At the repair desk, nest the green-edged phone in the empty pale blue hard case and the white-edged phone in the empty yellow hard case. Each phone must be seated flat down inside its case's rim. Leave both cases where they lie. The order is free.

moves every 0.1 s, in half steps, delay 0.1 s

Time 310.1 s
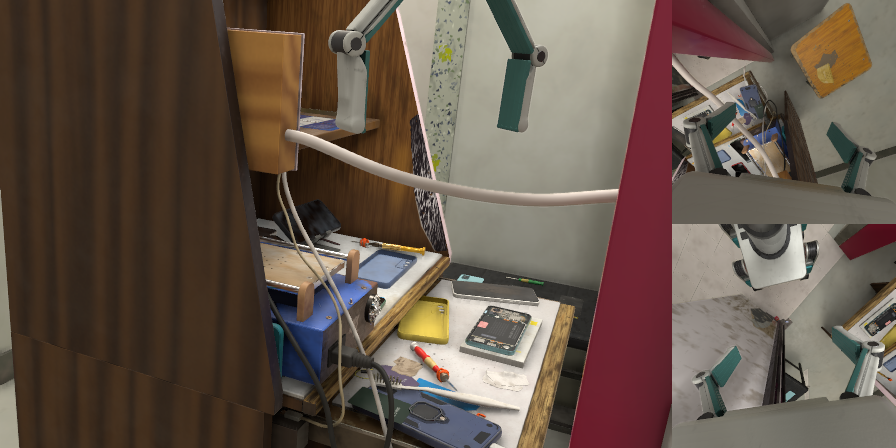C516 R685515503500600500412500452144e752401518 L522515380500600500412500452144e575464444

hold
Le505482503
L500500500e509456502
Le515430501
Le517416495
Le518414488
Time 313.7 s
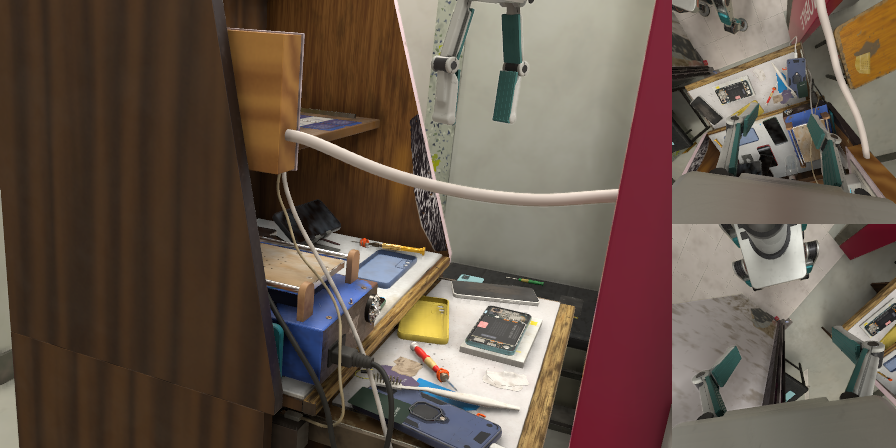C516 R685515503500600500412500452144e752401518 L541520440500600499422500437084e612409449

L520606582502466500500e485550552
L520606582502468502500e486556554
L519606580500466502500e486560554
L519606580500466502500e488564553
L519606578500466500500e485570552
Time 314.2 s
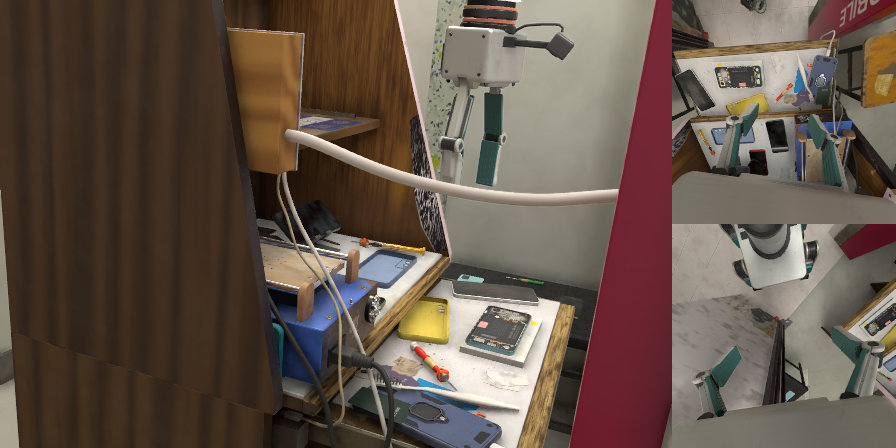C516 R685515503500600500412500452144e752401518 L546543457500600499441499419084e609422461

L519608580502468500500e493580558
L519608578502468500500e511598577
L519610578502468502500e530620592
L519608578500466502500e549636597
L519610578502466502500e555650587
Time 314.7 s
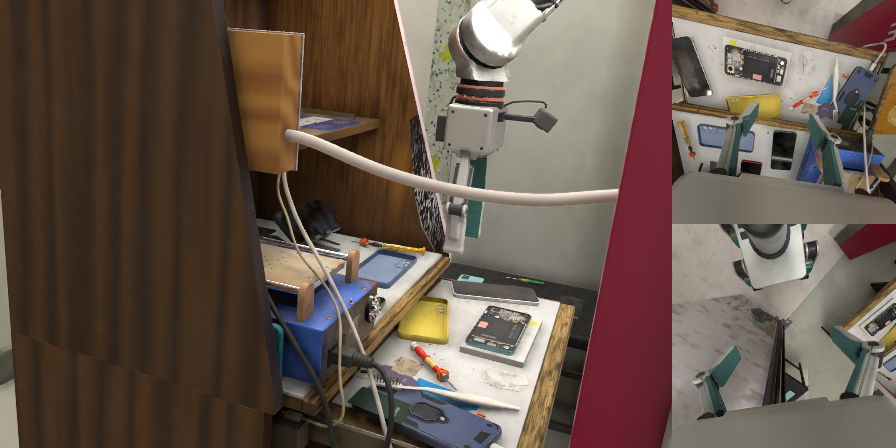C516 R685515503500600500412500452144e752401518 L550567474500600499463499407084e612444478

L517610578502466502500e559656574
L512610575502468502500e553656553
L497602568502476502500e525636526
L480592555502486502500e503624506
L472574536502494502500e493596493
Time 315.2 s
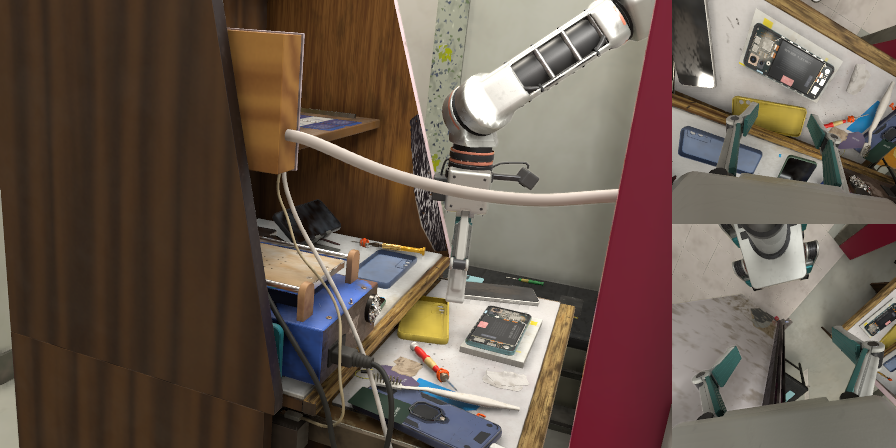C516 R685515503500600500412500452144e752401518 L551589489500600499483499401084e620476488

L477556519
L485530507
hold
L496502499
L500500498500500500500
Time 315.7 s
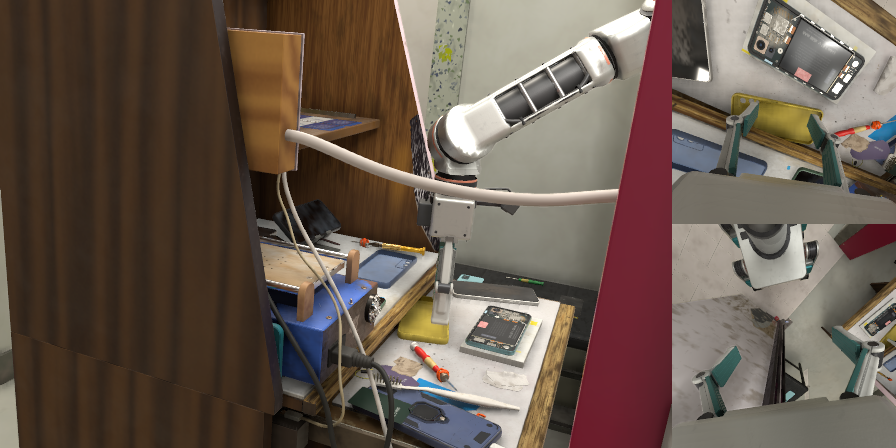C516 R685515503500600500412500452144e752401518 L548597492500600500484500401084e618485487

L500500500
hold
hold
hold
Le509516502
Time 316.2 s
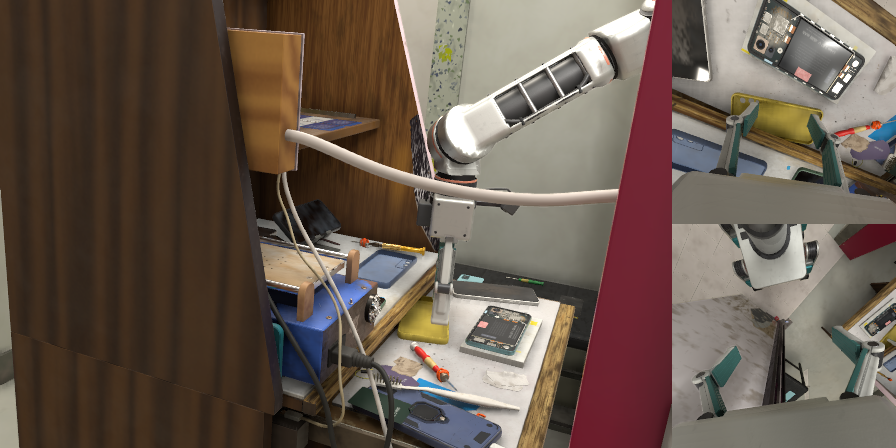C516 R685515503500600500412500452144e752401518 L548597492500600500484500401084e618485487

Le521532504
L500500500e527546505
Le527548503
Le520542500
hold
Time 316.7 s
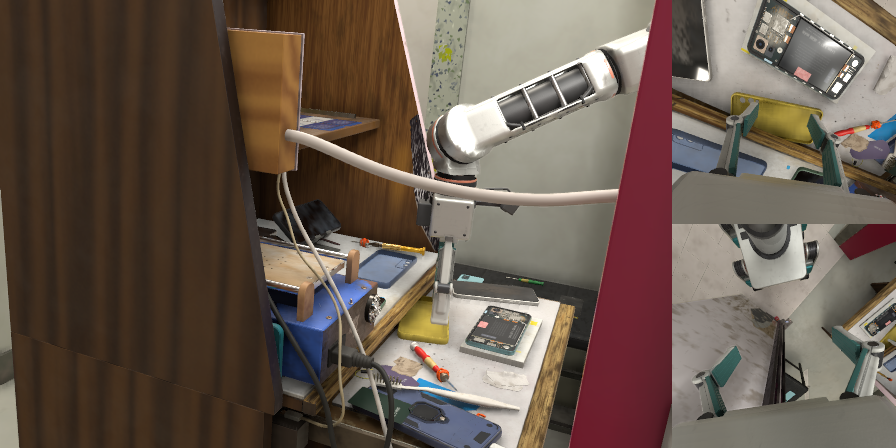C516 R685515503500600500412500452144e752401518 L548597491500600500484500401084e623493488

hold
hold
hold
L500504500
L498508502
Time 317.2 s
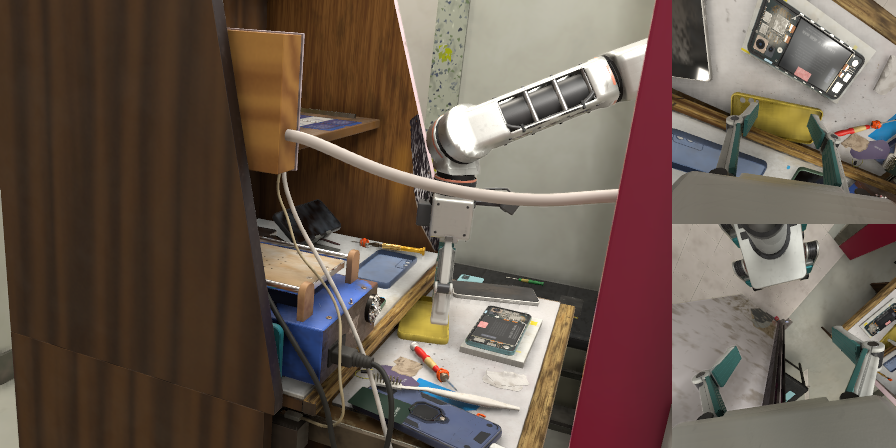C516 R685515503500600500412500452144e752401518 L548597492500600500484500401084e624495487

L496512503
L494512503
L494512503
L496512503
L498514502
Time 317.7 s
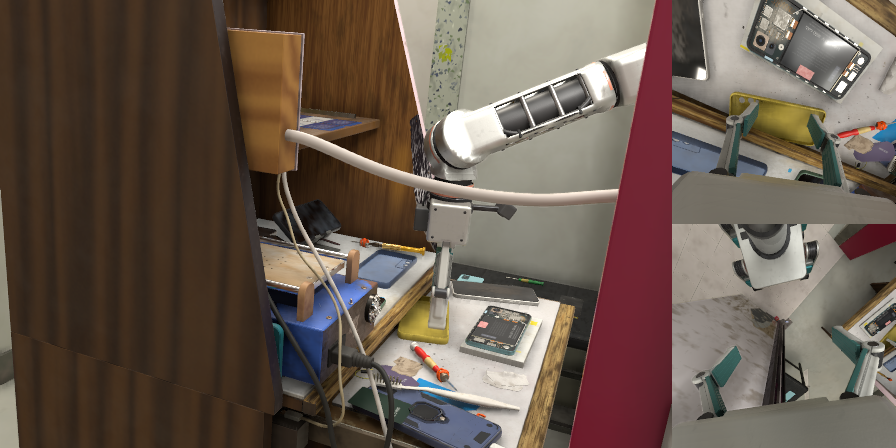C516 R685515503500600500412500452144e752401518 L547599492500600500484500401084e622497486

L498516500
L500516498
L500514498
L500514500
L500500500
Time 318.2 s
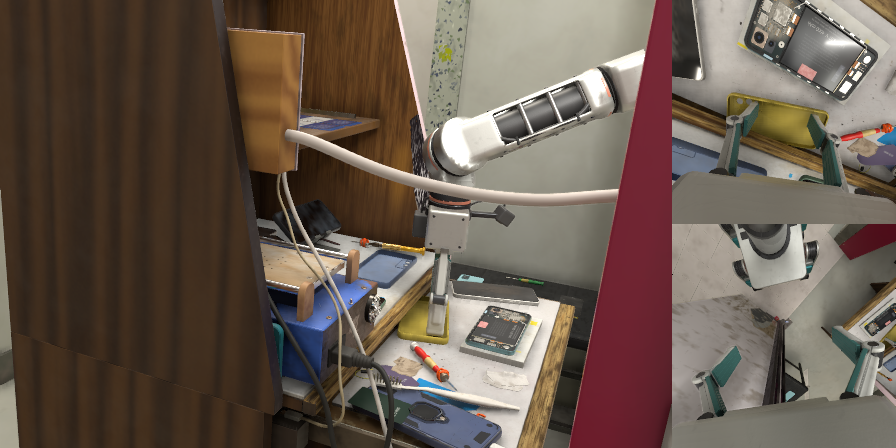C516 R685515503500600500412500452144e752401518 L547602492500600500484500401085e622499486

hold
hold
hold
hold
hold
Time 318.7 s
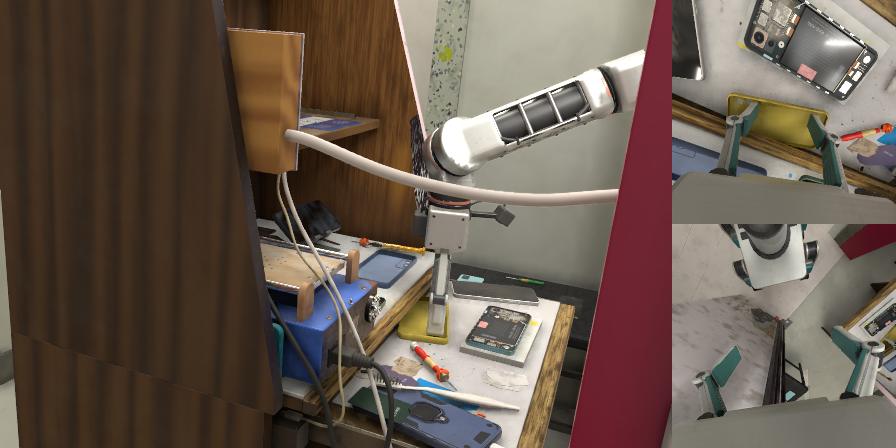C516 R685515503500600500412500452144e752401518 L547602492500600500484500401084e622499486

L498496500498500490500
L498492500497500484500
L496492501497500484500
L498494500
hold
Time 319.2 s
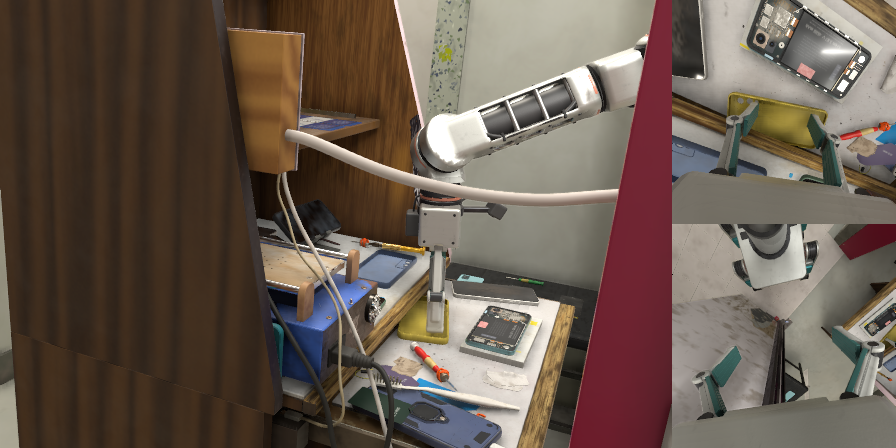C516 R685515503500600500412500452144e752401518 L546600492508600498484500401084e617498483

hold
hold
hold
hold
Le508518498
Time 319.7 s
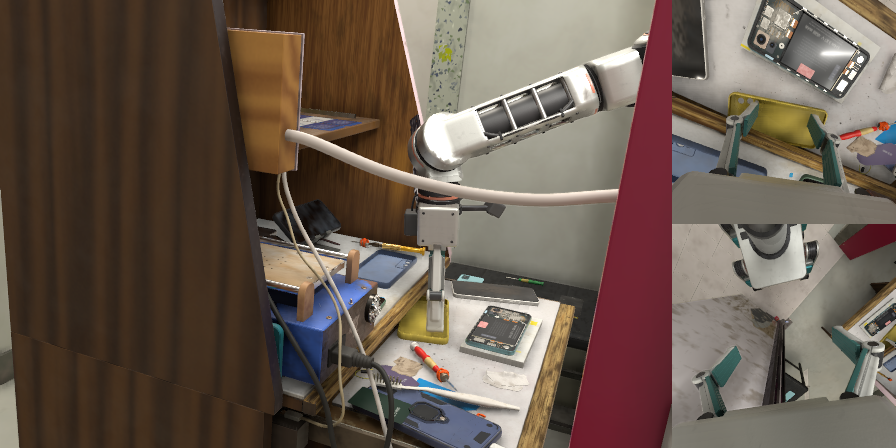C516 R685515503500600500412500452144e752401518 L546600492508600498484500401084e616498483

Le514528497
hold
hold
hold
hold
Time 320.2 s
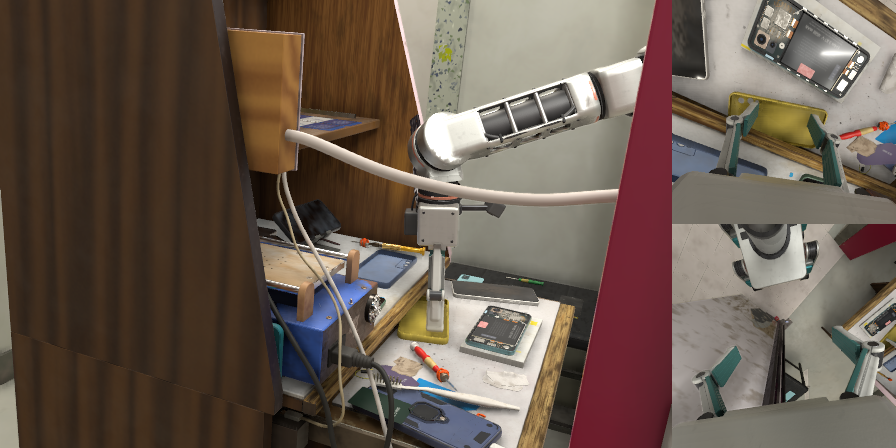C516 R685515503500600500412500452144e752401518 L546600492508600498484500401084e618502483

R516500507
R534500516
R558500526
R573500533
R589500538
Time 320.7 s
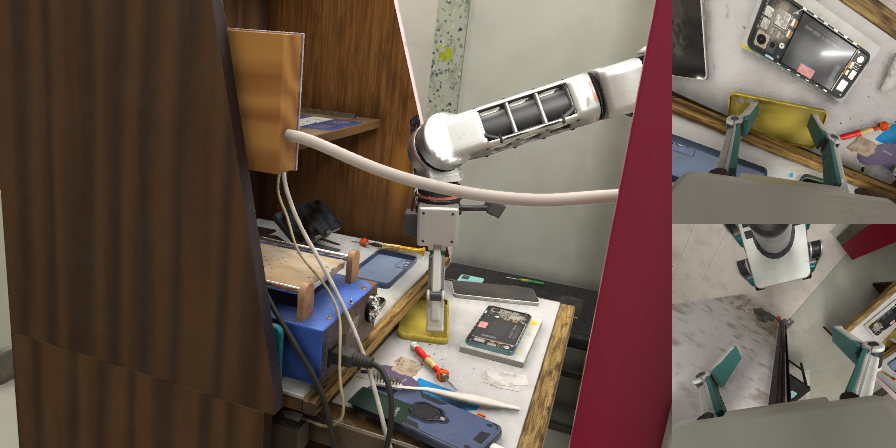C516 R693515507500600500412500452144e760400521 L546600492508600498484500401084e618502483

R596500543e598504542
R591500542e600518554
R507504503
hold
L500500502
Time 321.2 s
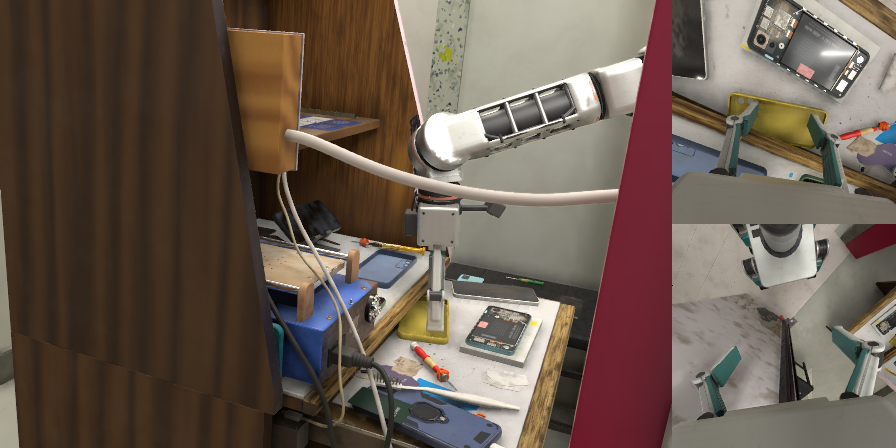C516 R698515509500600500412500452144e764399522 L546600492508600498484500401084e618502483

hold
hold
R482500493500500500460
R467500486500500500460
R455500480500500500460
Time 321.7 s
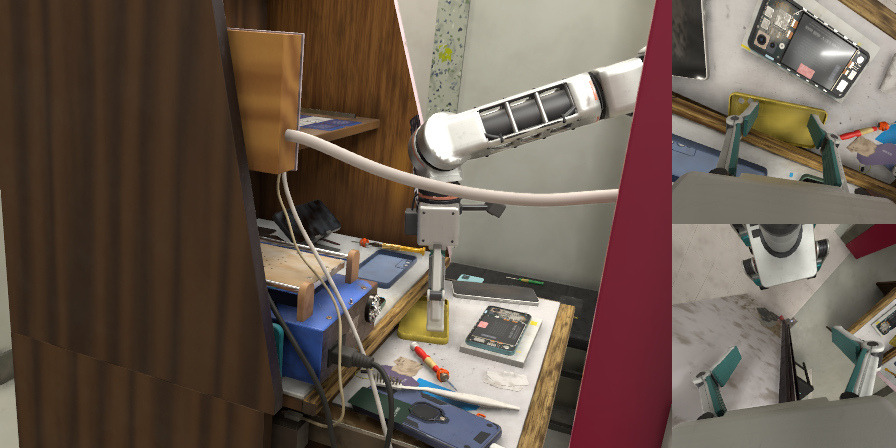C516 R696515508500600500412500452127e762400522 L547600493508600498484500401084e618502483

R455498480500500500460
R471498487500500500460
R487500494500500500460
R496500499500500500460
R500500500500500500460
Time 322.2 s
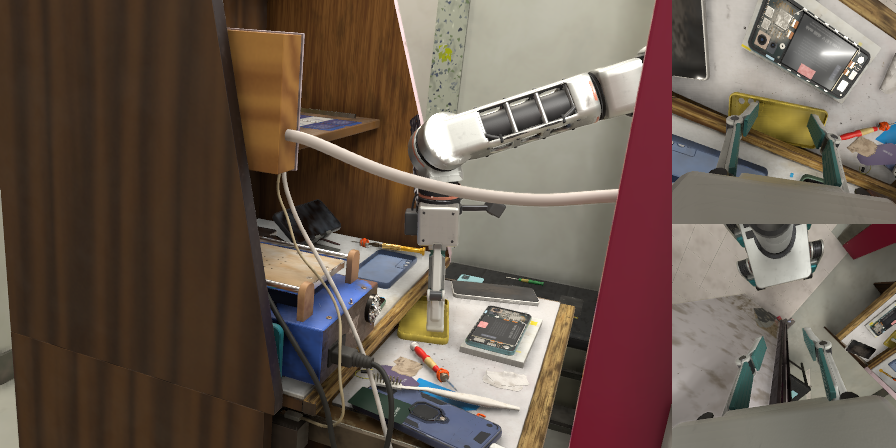C516 R690515505500600500412500452050e757401521 L546600492508600498484500401084e618502483

R500500500500500500471
hold
hold
hold
hold
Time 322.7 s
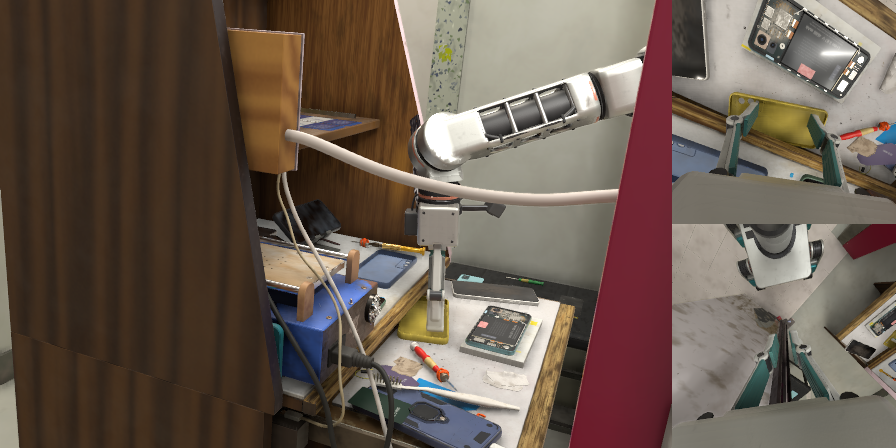C516 R690515505500600500412500452021e757401521 L546600492508600498484500401084e618502483

Le504510499
hold
Le506516497
hold
hold
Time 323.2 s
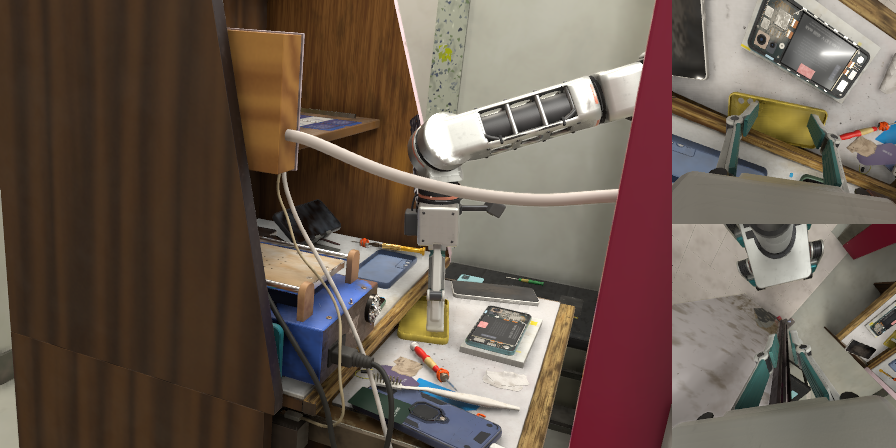C516 R690515505500600500412500452021e757401521 L546600492508600498484500401084e619504482

hold
hold
Le496490503
Le491476504
Le485464505
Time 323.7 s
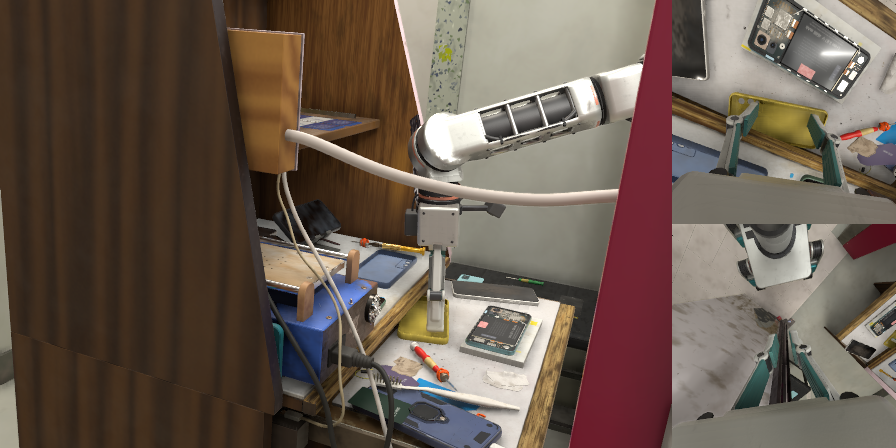C516 R690515505500600500412501452021e757401521 L547600492508600498484500401084e618503483

Le482460503
Le480460502
L502502500501500504500
L508504498502498510500
L514506499502492512500e535488522
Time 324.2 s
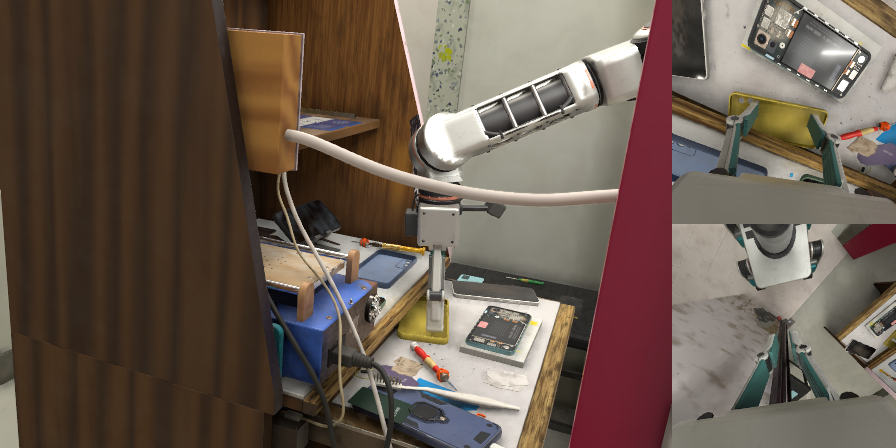C516 R690515505500600500412501452021e756401521 L547601492506600499484500401084e617496484

L516502501502486510500
L517500503501480506500
L517500503498478502500
L519500504498478502500
L519500504498478502500e516490509
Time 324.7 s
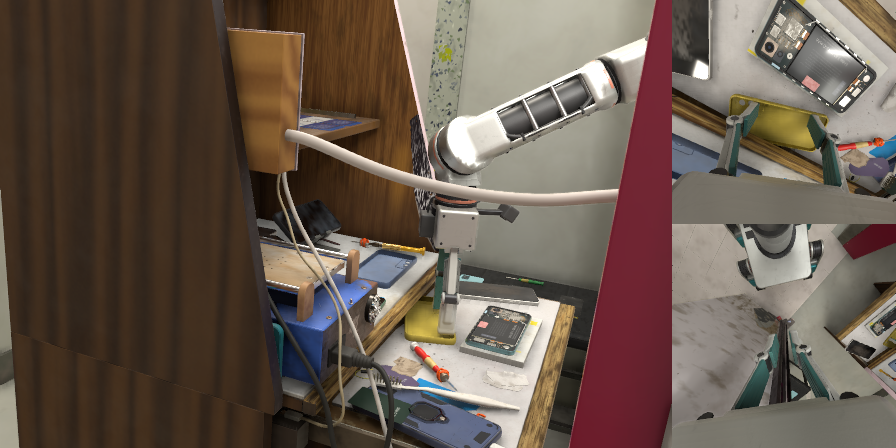C516 R690515505500600500412500452021e757401521 L550601493501600500498500400084e623495487

L519500503500478502500e516484509
L517500505500478502500e505482507
L513502502500484500500
L511506502
L504506501
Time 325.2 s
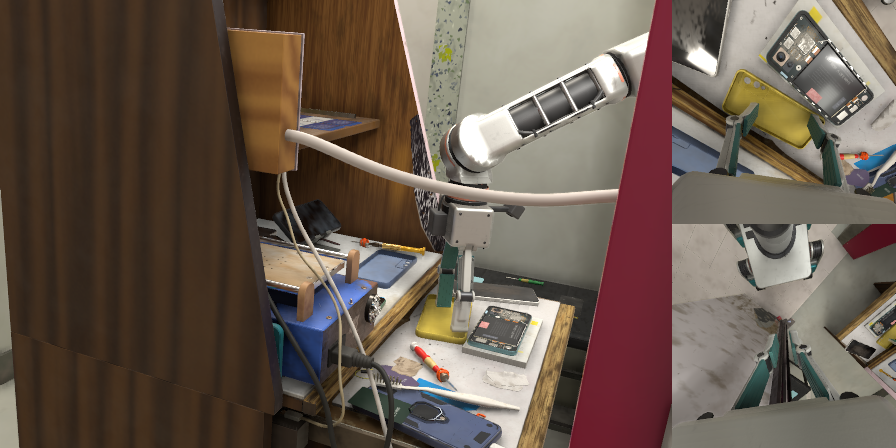C516 R690515505500600500412500452021e756401521 L553600493500600499511499401085e625491489

L500502502
L498490500
L496480501
L495462497502504500500
L498448490502510500500
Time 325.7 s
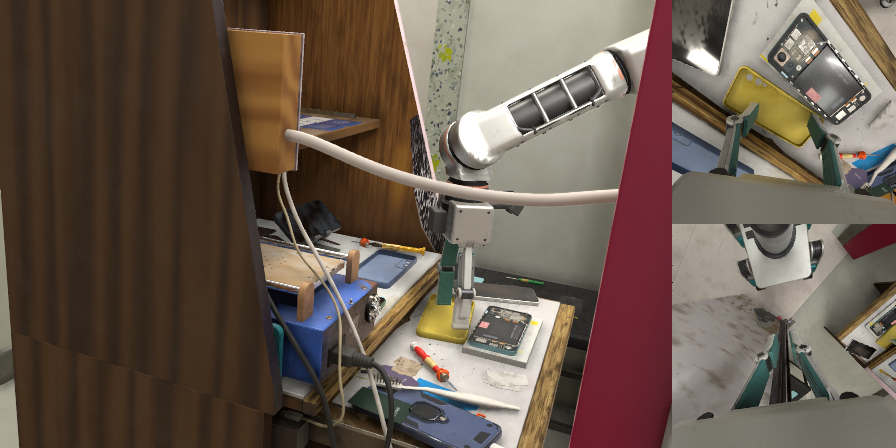C516 R690515505500600500412501452021e756401521 L553597493500600500511500401084e626489489

L499446486500516500500
L499454486500516500500
L500470490500512500500
hold
hold
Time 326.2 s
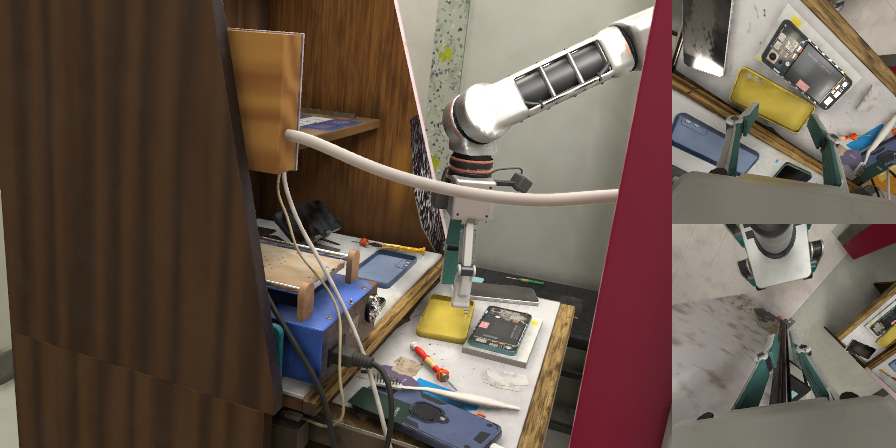C516 R690515505500600500412500452021e756401521 L553589491500600501501501400084e627483491

L500500500
hold
hold
R493500495 L482490493498506500500
R486500492 L463480489498512500500e465486488
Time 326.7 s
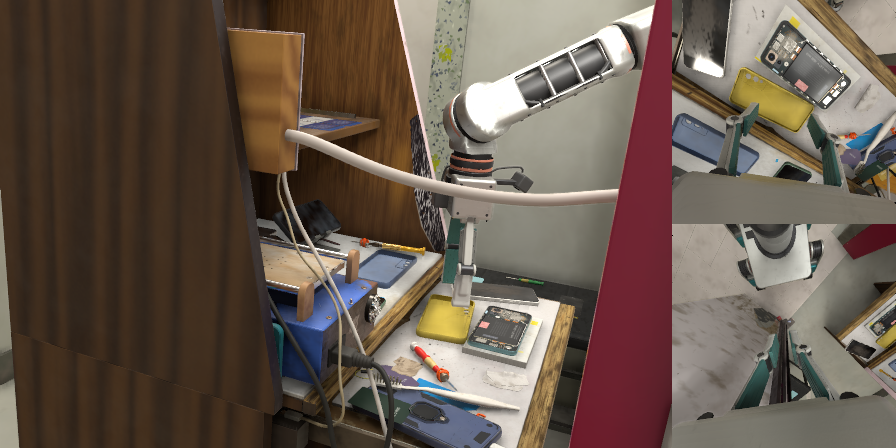C516 R690515505500600500412500452021e756401521 L552588491500600500500500400084e626483491

R480500490 L435466480500518500500
R480500490 L418458475500524500500
R480500490 L405448469500528500500
R480500490e484502489 L398444469500530500500
R479500488e484502489 L400446468500528500500
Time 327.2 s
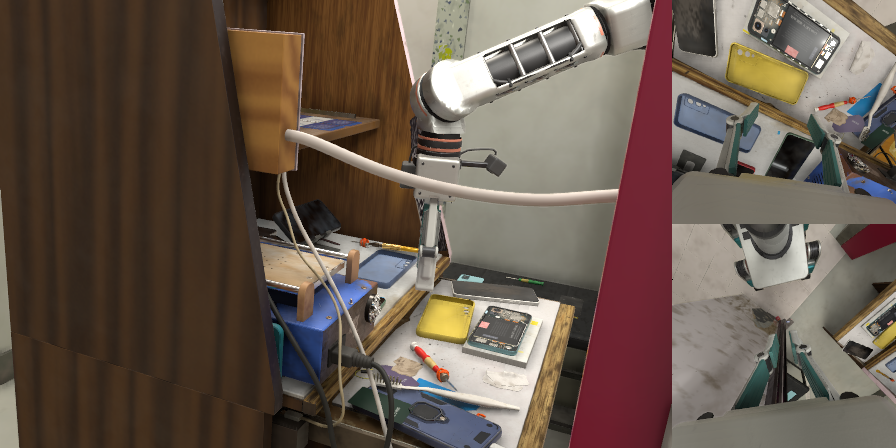C516 R686515503501600500412501452021e752401519 L535579485500600500483500401084e612479484

R479500488e484502489 L409452471500526500500
R479500488e484502493 L430462477500520500500
R482500489e485502495 L450472485500516502500
R486500492e489502498 L472484491
Re496500499
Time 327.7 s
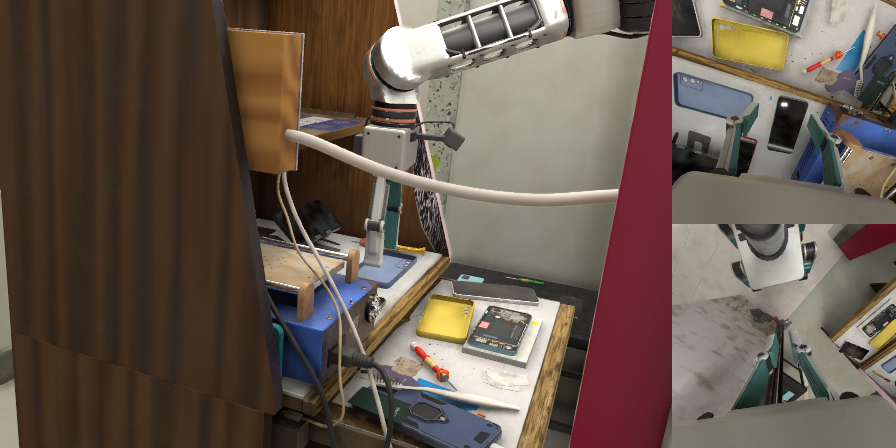C516 R681515501500600500412500452021e749402517 L521571481500600500468500405084e600477476

L496498499
L498500500500500500500
hold
hold
R500502500
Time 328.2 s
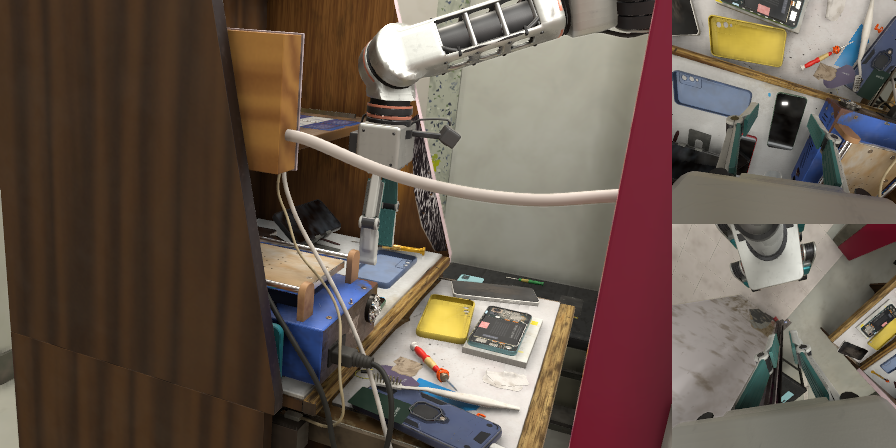C516 R681515500500600500412501452021e748402517 L520571481500600500468500405084e599477475

R500512500e506534544 L500512500e509536506
R500530500e508576582 L502530500e517582513
R500548502498500500500e506614605 L502552500e521622516
R499558504e503626599 L503562504e519632513
R498556502e498624586 L500560502500500500500e514626510
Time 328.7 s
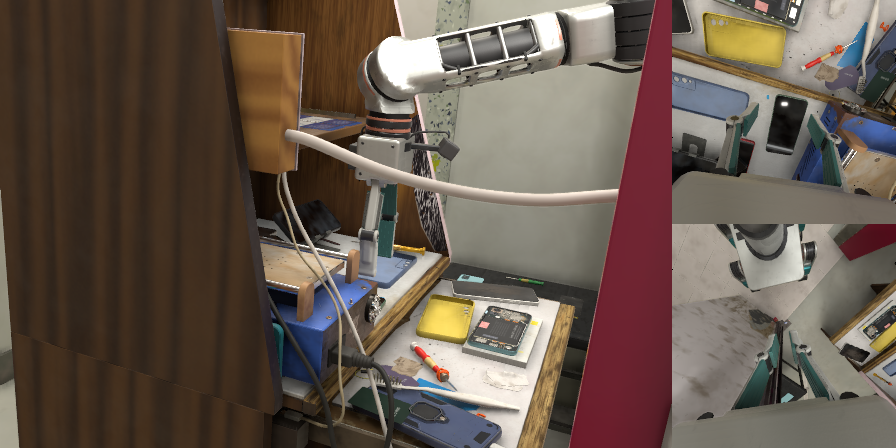C516 R681520500501600500413501452021e749413528 L520576480500600500468500405084e602491477

R503502506502500500500 L505502505e491482498
R503504504
hold
R498500500500500500500
R500500500
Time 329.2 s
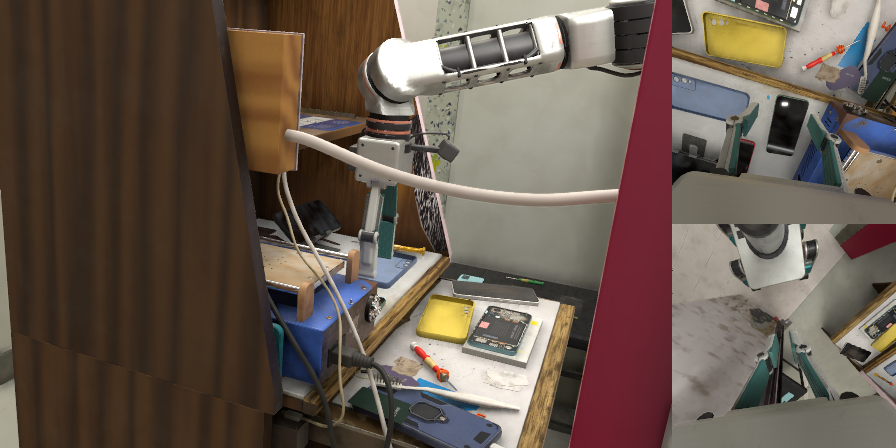C516 R681520501501600501413501452021e749412528 L520576480500600500468500405084e602489477

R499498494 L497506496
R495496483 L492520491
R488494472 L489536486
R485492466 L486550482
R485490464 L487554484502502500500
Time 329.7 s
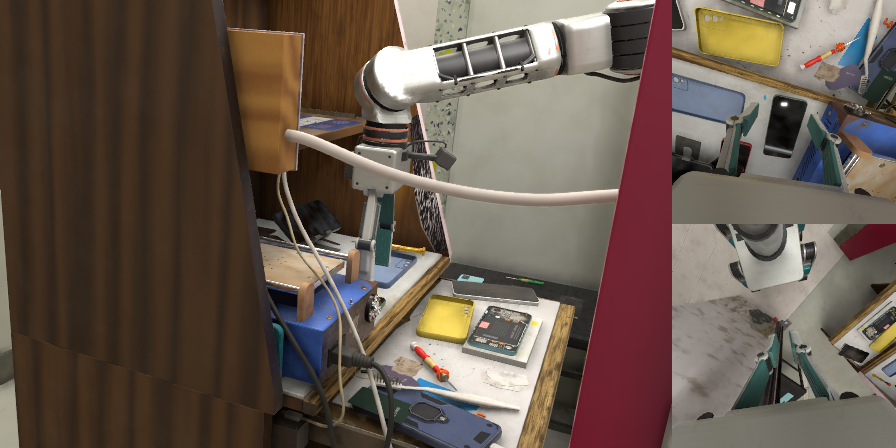C516 R680519497501600501412501452021e747412526 L519581478500600499468499405084e600492475

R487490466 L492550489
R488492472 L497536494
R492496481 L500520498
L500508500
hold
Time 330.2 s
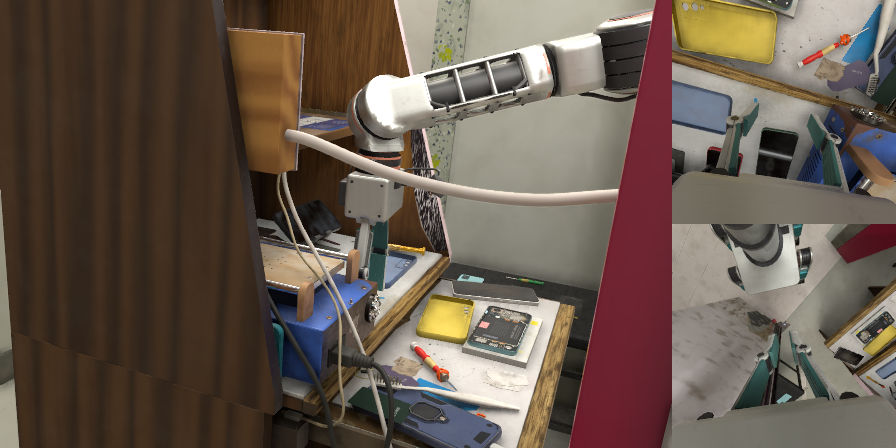C516 R678518491501600501412501452021e744412523 L518588477500600500467500406084e598497472

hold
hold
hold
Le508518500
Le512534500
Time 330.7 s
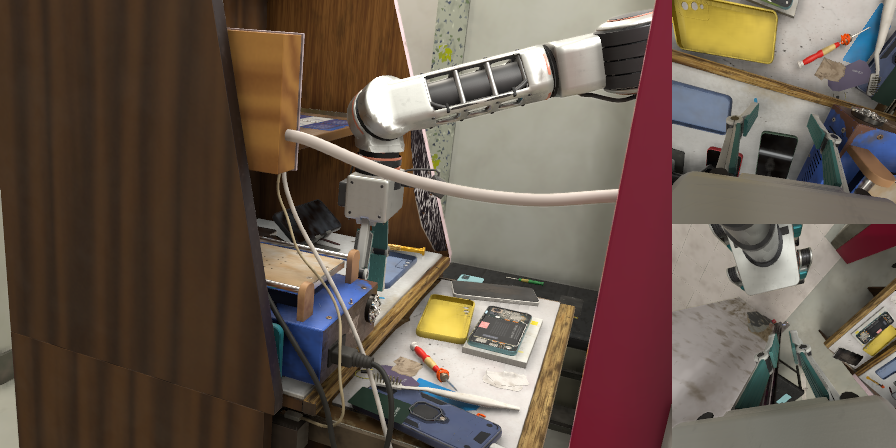C516 R678518491501600501412501452021e744412523 L518588477500600500467500406084e598497472

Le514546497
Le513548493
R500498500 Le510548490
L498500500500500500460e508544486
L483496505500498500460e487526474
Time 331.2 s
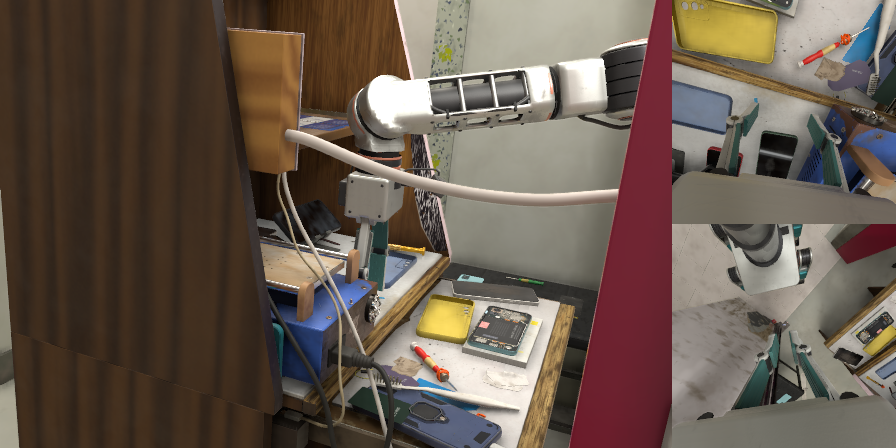C516 R678517491501600501412501452021e744412523 L518588477500600500467500406084e600508471

L466490513500498500460
L450490516500498500473
L446496514
L444500515
L452504513502500502500
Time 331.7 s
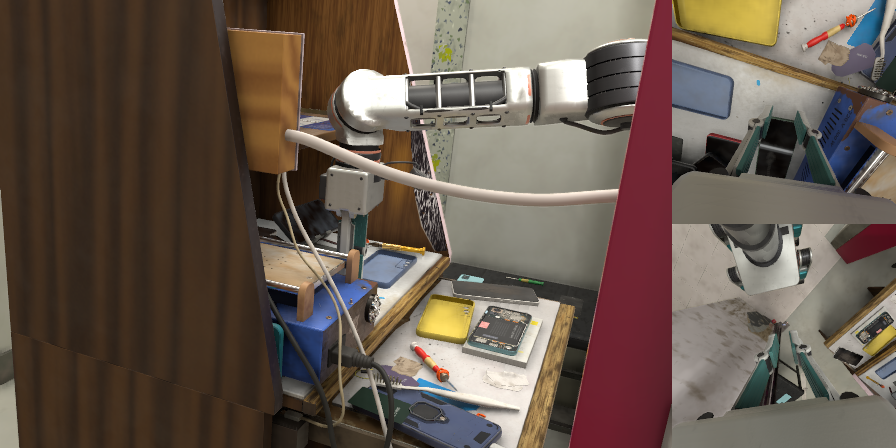C516 R678517492501600501412501452021e744412523 L508587480501600499468499405040e587505458

L471512508e423468395
L488516502e459486437
L498516502e490504481
R500500502
L500508500
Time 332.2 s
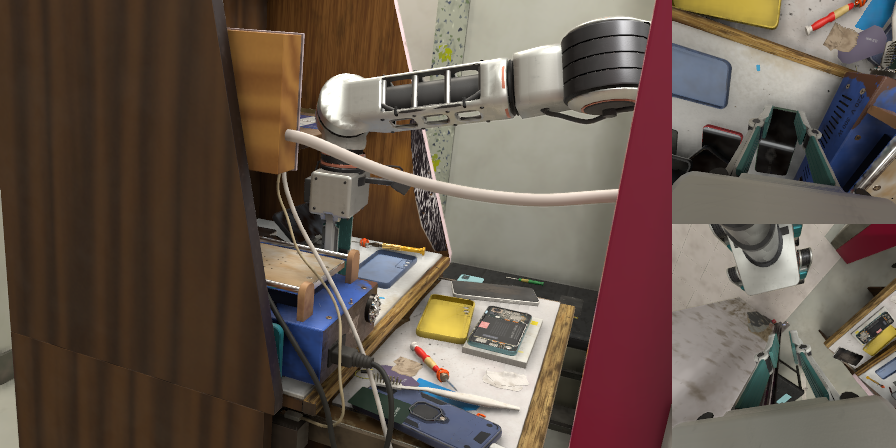C516 R678517492501600501412501452021e744412523 L505589481500600500468500405039e578502445

L504508499e527520536
L514508497e549536564
L522508496e563542575
L530508496e562540568
L529508494e553532555
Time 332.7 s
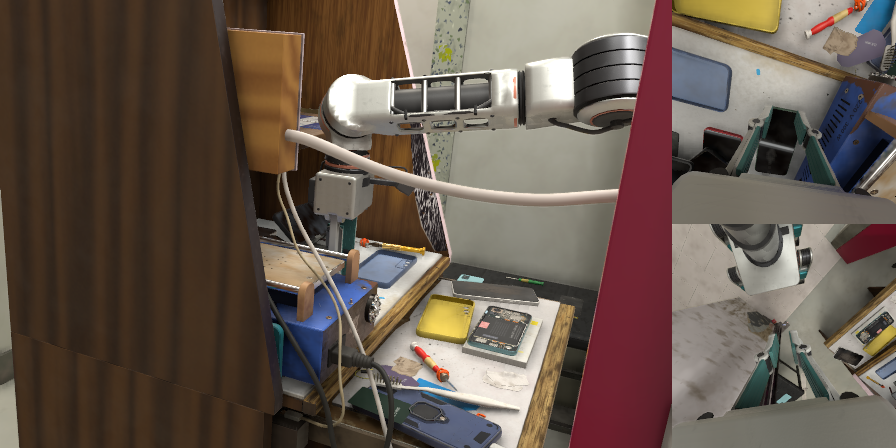C516 R678518492501600501412501452021e744412523 L508589480500600500468500405040e587508456

L531508494e547526544
L531508494e542522537
L529508494
L522508496
hold
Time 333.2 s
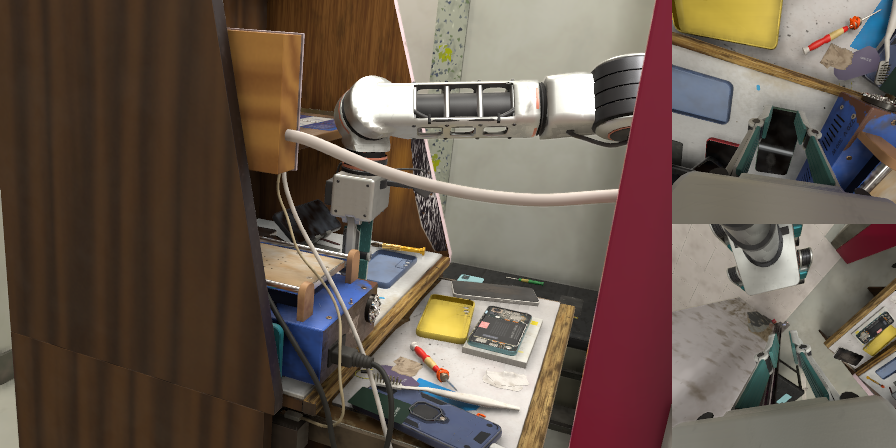C516 R678517492501600501412501452021e744412523 L513589479499600500468500405040e596512464

L506500499
L502494500500500498540
L493494503500500498540
L483496505500500500540
L485500505500500500540
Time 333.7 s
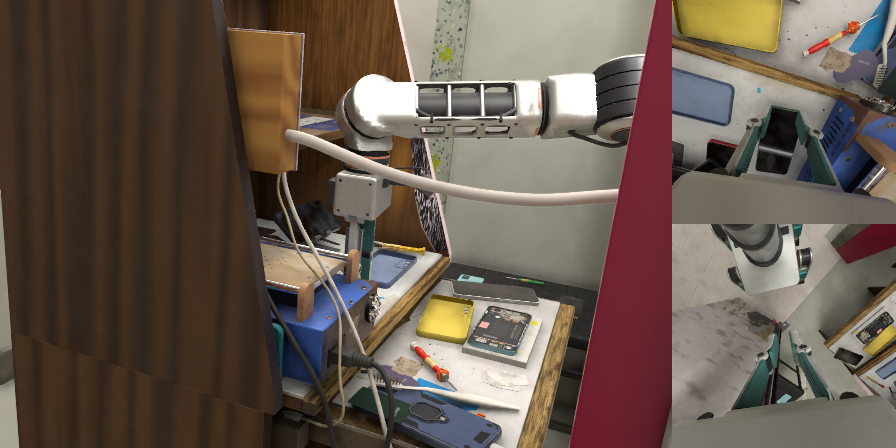C516 R678517492501600501412501452021e744412523 L513588480500600500468500405065e594511463

hold
hold
hold
hold
hold
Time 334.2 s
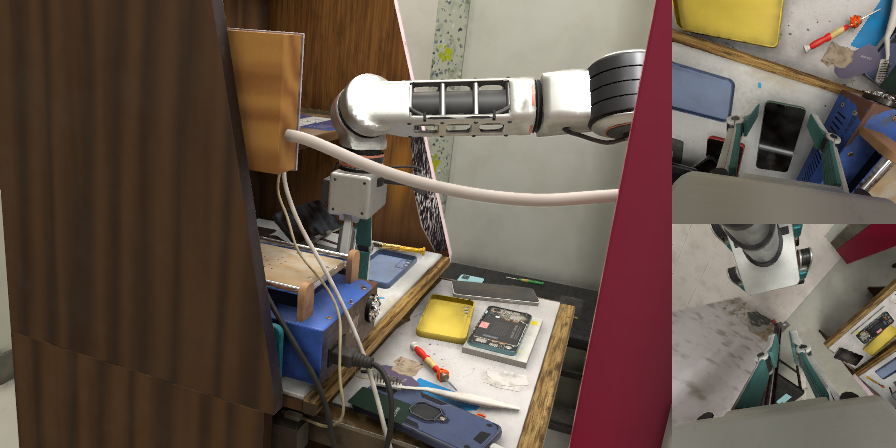C516 R678517492501600501412501452021e744411523 L512588480500600500468500405083e593510462

L490502502
L482504503500498500500
L482508503
L490512502
hold
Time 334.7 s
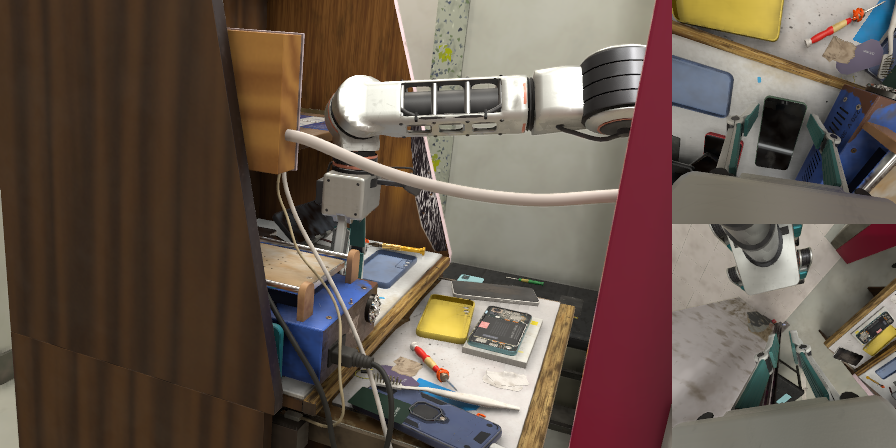C516 R678517492501600501412501452021e744412523 L509589480500600500469500405083e589509458

L500506500
hold
L500502500500500500478
hold
hold
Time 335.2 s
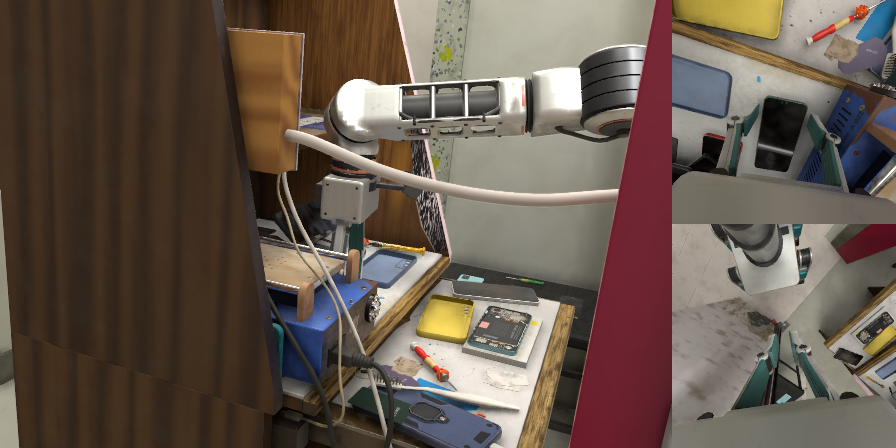C516 R678517492501600501412501452021e744412523 L509590480500600500469500405071e589509458

hold
L498498500
L500488500
L502478500
L510468500
